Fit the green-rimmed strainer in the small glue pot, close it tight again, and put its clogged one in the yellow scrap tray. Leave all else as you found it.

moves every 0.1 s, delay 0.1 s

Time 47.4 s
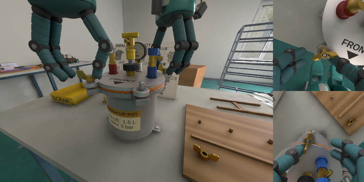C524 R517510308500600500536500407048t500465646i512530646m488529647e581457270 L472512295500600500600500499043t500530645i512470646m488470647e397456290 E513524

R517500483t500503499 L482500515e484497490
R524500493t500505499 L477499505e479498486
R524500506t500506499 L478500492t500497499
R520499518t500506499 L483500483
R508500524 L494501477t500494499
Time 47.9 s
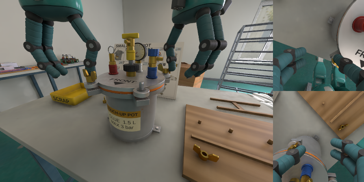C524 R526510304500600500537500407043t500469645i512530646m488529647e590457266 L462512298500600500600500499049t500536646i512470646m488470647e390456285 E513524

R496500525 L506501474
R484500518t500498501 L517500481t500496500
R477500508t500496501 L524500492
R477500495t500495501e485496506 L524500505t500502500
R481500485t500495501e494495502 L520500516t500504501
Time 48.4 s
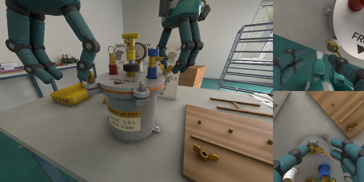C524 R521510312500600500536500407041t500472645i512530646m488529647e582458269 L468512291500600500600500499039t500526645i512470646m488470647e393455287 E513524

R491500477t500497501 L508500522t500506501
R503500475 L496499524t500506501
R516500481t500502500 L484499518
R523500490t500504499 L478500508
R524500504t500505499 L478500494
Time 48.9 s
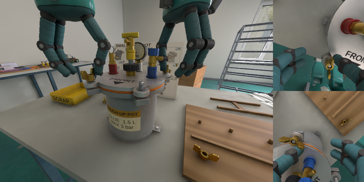C524 R521510302500600500536500407048t500464646i512530646m488529647e586457268 L467511300500600500600500499048t500535646i512470646m488470647e395457289 E513524

R521499516t500505499 L482500483t500496499e482493485
R511500523t500503499 L493501477t500495499
R499500525 L504501474t500494499
R486501520 L516501480
R478500511t500497501 L524500490
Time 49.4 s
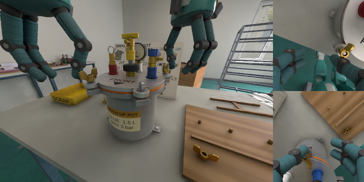C524 R526510311500600500536500407040t500473644i512530646m488529647e587458267 L463512291500600500600500500042t500529645i512470646m488470647e388455284 E513524

R476500498t500495501 L525500503t500502501
R479499486t500495502e492495503 L521500515t500504501
R489499478t500496501 L510499522t500505501
R501499475 L498499524t500505501
R513500480t500502500 L486499518
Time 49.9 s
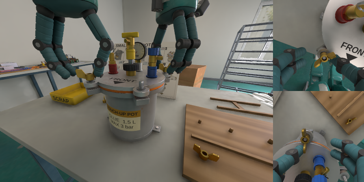C524 R518509306500600500536500407048t500465646i512530646m488529647e581456270 L471511297500600499600500499044t500531645i512470646m488470647e398456290 E513524

R521500488 L478500509
R524500501t500505499 L477500496
R522500513t500506499 L481500485t500497500e481493485
R513500522 L491500478t500495499
R502501526 L503501475
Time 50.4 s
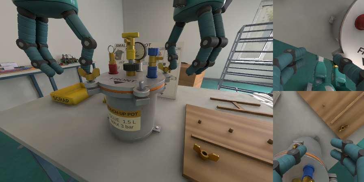C524 R527509305500600500537500407042t500471645i512530646m488529647e590457266 L461511297500600500600500500048t500535646i512470646m488470647e389455284 E513524

R489500522 L515500479t500496499
R480500513e477497509 L523500488t500499500
R476500500t500496501 L525500501
R478499489t500495501 L522500513t500503501
R487501479 L512501521t500505501
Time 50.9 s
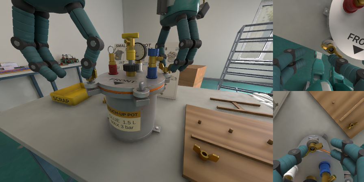C524 R520509311500600500536500407042t500470646i512530646m488529647e581457270 L470511292500600500600500499039t500526645i512470646m488470647e395455288 E513524

R498500475t500498500 L500500524t500505501
R511500478t500501499 L488499520t500504501
R519500486t500503499 L479499511t500502500
R524500499t500505499 L477500498
R523500511t500506499 L480500486t500498499
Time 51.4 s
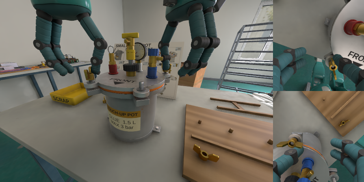C524 R522509302500600500537500407048t500465646i512530646m488529647e587457267 L465511300500600500600500499048t500535646i512470646m488470647e393456287 E513524

R516500521 L490501478t500496499
R504500525t500502500 L501501475t500494499
R490500521t500500501e482497509 L513500481t500497500
R481500514 L521500489e519498514
R478500503t500499500 L523500501
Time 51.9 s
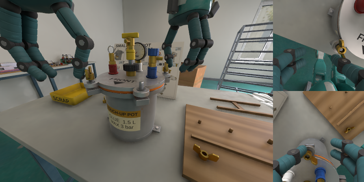C524 R525509312500600500536500407043t500470645i512530646m488529647e586457268 L465511290500600500600500499044t500531645i512470646m488470647e390455285 E513524

R481500494 L520499512
R488500490 L511500518
R494500490 L502500519
R498500494 L496500515
R499500498 L494500510
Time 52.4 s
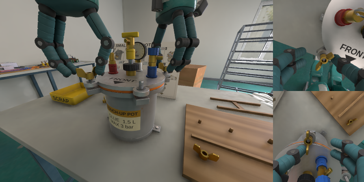C524 R517509309500600500536500407044t500469645i512530646m488529647e581457270 L471511297500600500600500499044t500531646i512470646m488470647e398455290 E513524

L495500505
hold
L500500500
hold
R501501501t500504500i500496500m500495500 L501500499t500496500i500504500m500504500
R503502509i500495500 L507502494t500495500i500505500m500505500
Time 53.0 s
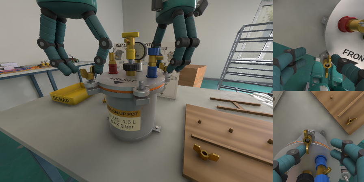C524 R517509308500600500536500407044t500469645i512530646m488529647e581457270 L470511299500600500600500499044t500531646i512470646m488470647e396456289 E513524

R506504516t500504500m500495500 L513504489t500495500
R506504516t500504500i500495500m500495500 L513504490t500495500i500505500m500505500
R504503511t500504500i500496500m500495500 L509503493t500495500i500505500m500505500
R501501505t500504500i500496500m500495500 L504501496t500495500i500505500m500505500
Rt500504500i500496500m500495500 Lt500495500i500505500m500505500
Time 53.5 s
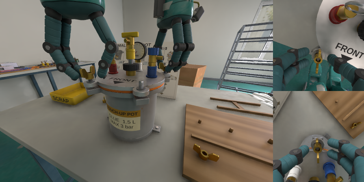C524 R519510314500600500536500407032t500475645i512524646m488523647e579458271 L474512295500600500600500499031t500524645i512476646m488476646e400456292 E513524

R500500501t500504500i500496500m500495500 Lt500495500i500505500m500505500
Rt500504500i500496500m500495500 Lt500495500i500505500m500505500
Rt500504500i500496500m500495500 Lt500495500i500505500m500505500
Rt500504500i500496500m500495500 Lt500495500i500505500m500505500
Rt500504500i500496500m500494500 Lt500495500i500505500m500505500
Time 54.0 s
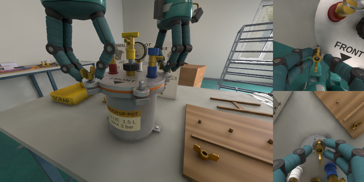C524 R520510315500600500536500407020t500480645i512518646m488516647e579458271 L475512295500600500600500499016t500517645i512483646m488483646e401456292 E513524

Rt500504500i500496500m500494500 Lt500495500i500505500m500505500
Rt500504500i500496500m500494499 Lt500495500i500505500m500505500
Rt500504500i500496500m500499499 Lt500500499i500502500m500500499
R500500500t500499500i500495500 Lt500495497i500503498m500504498
Rt500502499i500499499m500497499 Lt500490495i500506497m500507497
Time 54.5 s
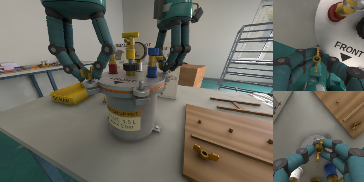C524 R520510315500600500536500407010t500485646i512513647m488511647e579458271 L475512295500600500600500499008t500513646i512488647m488487647e401456292 E513524

Rt500507497i500496498m500492497 Lt500486494i500509496m500510496
Rt500510496i500496498m500490497
Ri500495498 Lt500488495
Rm500492497
hold
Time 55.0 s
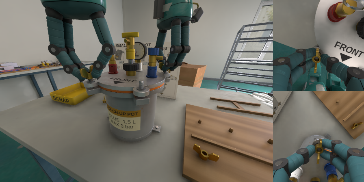C524 R519510315500600500536500407007t500486645i512512646m488510647e579458271 L475512295500600500600500499005t500511645i512489646m488488646e401456292 E513524

R500499500i500494498 L500499500
R500498500m500491497 L500498500
Rt500509497 L500498500
R501498500
R501499500
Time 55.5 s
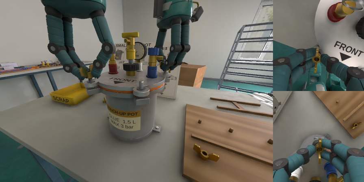C524 R519510315500600500536500407006t500487645i512511646m488509647e579458271 L475512295500600500600500499005t500511645i512489646m488488646e401456292 E513524

Rt500510496i500494498m500491496
Rt500511495i500493497m500490495
Rm500489495
L500499500
R501496500m500490496 L500496500
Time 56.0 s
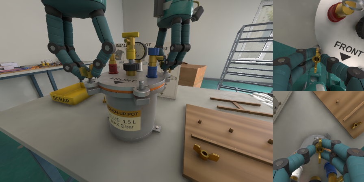C524 R519510315500600500536500407006t500487645i512511646m488509646e579458271 L475512295500600500600500499005t500511645i512489646m488488646e401456292 E513524

R501492500 L500492500
R503487501500501500500 L498487502
R506486501500504500500t500509496i500494497m500491496 L495484506500498500500
R512493501500509500500t500507497i500495498m500493497 L488486514500496500500
R520503501500514500500e515498493 L481491522500494500500
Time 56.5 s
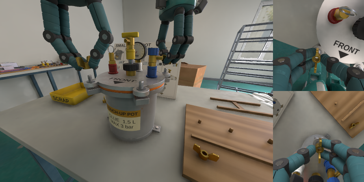C524 R521505315500600500534500406006t500487645i512511646m488509647e580456270 L474506296500600500600500500005t500511645i512489646m488488646e400454291 E513524

R530516502500520500500 L477500527500492500500
R536525503500525500500 L476507529500491500500
R539536503500527500500 L476518528500492500500
R539540504500527500500 L478527527501493500500
R536544503500525500500 L481538523501493500500e490512495
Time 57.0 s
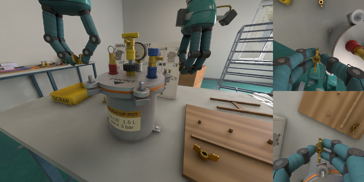C524 R537515316500600500496500400006t500487645i512511646m488509647e591460266 L462508310500600500599500514005t500511645i512489646m488488646e391455286 E513524

R532547503500522500500 L484546520500494500500
R525548502500517500500e512520493 L487551515500495500500
R519548501500513499500 L491554511
R511540501501508499500 L495553507501498500500
R505531501 L497551504
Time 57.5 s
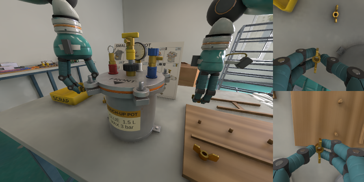C524 R553540318500600500460500408006t500487645i512511646m488509647e599472261 L453533319500600499597500523005t500511645i512489646m488488646e388465285 E513524

R502521500500501500500 L499542502
R500512500 L500532501
R499505500 L500520500500499500500
L500512500
hold
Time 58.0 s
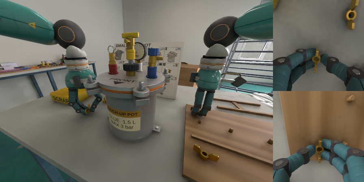C524 R554550318500600500457500410006t500487645i512511646m488509647e599477261 L452553320500600500597500525005t500511645i512489646m488488646e389475286 E513524

L500502500
L500500500
hold
R500500500t500506498i500497499m500494498 Lt500492497i500506498m500508497
Rt500502499i500499499m500498499 L500500500500501499500t500497499i500502499m500503499
R500500500500501500500t500499500i500501500m500501500 Lt500501500i500499500m500499500
Rt500498500i500502500m500502500 L500499500500501500500t500502500i500498500m500498500
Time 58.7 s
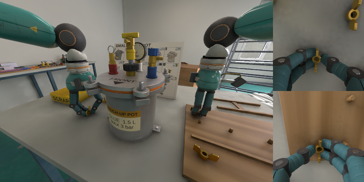C524 R554550318500600500457500410006t500487645i512511646m488509647e599477261 L452555320500600500597500524006t500511645i512489646m488488646e389476286 E513524

R500498500t500497500i500504500m500504500 L500498500t500503500i500497500m500496500
R500490500t500496500i500505500m500505500 L500490500t500504500i500496500m500496500
R500481500t500488500i500513500m500516500 L500480500t500513500i500486500m500487500
R499474496500502500500t500483500i500517501m500520500 L500468500t500519500i500481500m500482500e498481499
R497469491500503500500t500486500 L501459500
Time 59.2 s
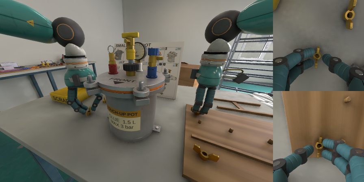C524 R554546318500600500456500410018t500481645i512517646m488515647e600475261 L452550320500600500597500524017t500517645i512483646m488482646e389474286 E513524

R494461486500505500500e508476494 L503449499i500490500
R492454480500507500500i500504500e508472492 L505442498t500504500
R491450476500509500500e508472491 L508440497m500499500
R490449475500509500500e507472491 L512440496500499501500t500501500
R491452476499509500500e504474492 L517442495500498501500
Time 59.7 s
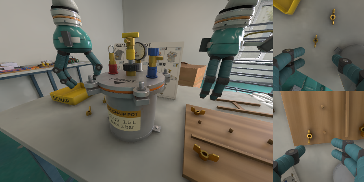C524 R550524310500600501447501415048t500467645i512531647m488532647e604463258 L455523320501600500597499524049t500533645i512467646m488467646e389461285 E513524

R491456478499508500500e502477492 L523444494500498500500
R492467481499507500500e501482494 L529449492499498500500
R495478486499505500500e501488496 L534456491499497500500
R498490493e501494498 L539464490500497501500
L542470489500497500500
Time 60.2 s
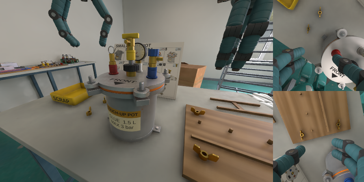C524 R546505298500600500436500424048t500467645i512532647m488532647e605452254 L468494316500600500596500528050t500534645i512467646m488467646e400450290 E513524

R500500500 L544482488500497500500
L543491489500497500500
L536500490500497500500
L527506493
L515514496500499499500
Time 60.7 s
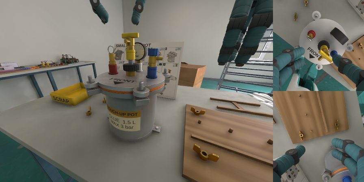C524 R546503298500600500435500424048t500467645i512532647m488532647e605451254 L490485311500600500594500533050t500534645i512467646m488467646e420444296 E513524

L506521499500499499500
L501529500
L500532500
L500533500
L500532500
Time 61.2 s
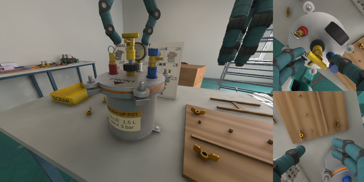C524 R546503298500600500435500424048t500467645i512532647m488532647e605451254 L495498310500600500594500535050t500534645i512467646m488467646e422450298 E513524

L500528500
L500522500
L500512500
hold
L500500500
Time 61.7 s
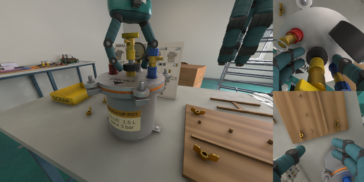C524 R546503298500600500435500424048t500467645i512532647m488532647e605451254 L495511310500600500594500535050t500534645i512467646m488467646e421456299 E513524

hold
Lt500496500i500504500m500504500
Lt500495500m500505500
L500500501i500505500
Lt500495500i500505500m500505500
Lt500495500i500504500m500505500
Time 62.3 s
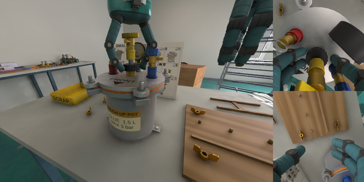C524 R546503298500600500435500424048t500467645i512532647m488532647e605451254 L495511310500600500594500535041t500530645i512471646m488471646e421457299 E513524

Lt500495500i500504500m500505500
Lt500495500i500504500m500505500
Lt500495500i500504500m500499500
Lt500495500i500499500m500499500
Lt500492497i500506498m500508498
Lt500476490i500519494m500522493
Lt500469484i500527490m500529489
hold
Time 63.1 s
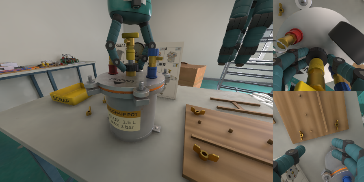C524 R546503298500600500435500424048t500467645i512532647m488532647e605451254 L495511310500600500594500535029t500522645i512476646m488475647e421457299 E513524

L500500500t500467482i500527489m500528488
L500499500t500464479i500530487m500531487
L500495500t500461476i500533485m500534485
L500489500t500459474i500535484m500536483
L500478500
L500467499
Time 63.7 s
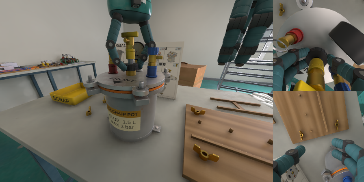C524 R546503298500600500435500424048t500467645i512532647m488532647e605451254 L495510310500600500594500535027t500521645i512477646m488477646e421456299 E513524

L500455499e503476495
L500448500e505472494
L500444500e506472493
L498446500500500501500e506469490
L493451501e501467487
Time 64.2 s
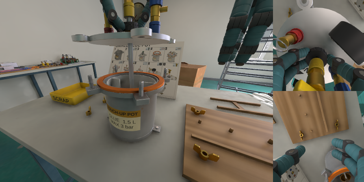C524 R546503298500600500435500424048t500467645i512532647m488532647e605451254 L494487310501600500594500535027t500521645i512477646m488477646e423444297 E513524

R498500500 L487458503e494470486
R492496501500501500500 L478467505e486477486
R483490504 L470472508e479480484
R468488507501502500500 L460478511e470486483
R455493509500502500500 L452486513e464495484
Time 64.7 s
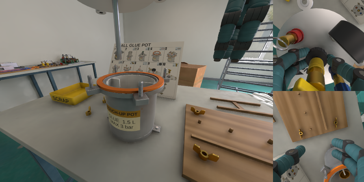C524 R542501299500600500435500424048t500467645i512532647m488532647e602450255 L485467312500600500594500535027t500521645i512477646m488477646e418430289 E513524

R444496513500503500500 L446494515e462505487
R438497515500503500500 L444498516e461508485
R437502514500503500500 L443505515e462510484
R440503513501503500500 L444507515
R451507511501503500500 L446510515
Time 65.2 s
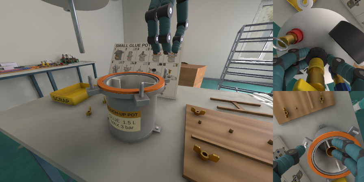C524 R513499305500600499431500428048t500467645i512532647m488532647e578448269 L457465319500600500594500535027t500521645i512477646m488477646e399432281 E513524

R463509508 L448511514
R478513505 L454511512
R489515502501501501500 L461510510501500500500
R497511500 L470508508
L478505506
